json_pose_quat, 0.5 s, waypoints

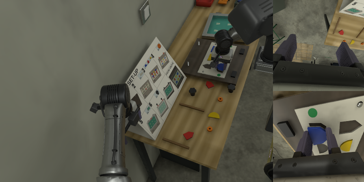R 373 -478 62, 0 1 -100, 100 1 0, 34. L 521 160 341, 0 0 -100, 0 -100 0, 94. Base. Camera 169 467 1041, 43 -49 -75, -87 -46 -20
{"right": {"position": [0.373, -0.478, 0.062], "rotation": [0.002, -0.704, -0.710, -0.002], "gripper": 0.034}, "left": {"position": [0.521, 0.160, 0.341], "rotation": [0.000, 1.000, 0.000, 0.000], "gripper": 0.094}, "base": [0.000, 0.000, 0.000]}

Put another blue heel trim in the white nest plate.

{"right": {"position": [0.374, -0.479, 0.052], "rotation": [-0.002, -0.705, -0.709, -0.002], "gripper": 0.024}}
